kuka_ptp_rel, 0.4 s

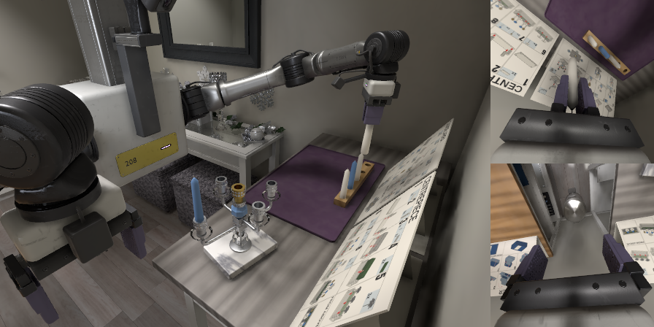R joints 111 57 -87 98 -76 108 -136, 500 -340 332, 0 0 -100, 0 100 0, 94. L joints 111 42 -92 69 -80 106 -126, 610 347 341, 0 1 -100, -44 90 0, 16. Torso joints 357. Base. Camera 779 -399 593, -55 68 -48, 79 62 -2

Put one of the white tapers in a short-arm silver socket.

L: PTP_REL {A1 -0.61, A2 -2.45, A3 2.38, A4 12.34, A5 3.11, A6 -1.36, A7 13.86}
L: GRIP(11.2)
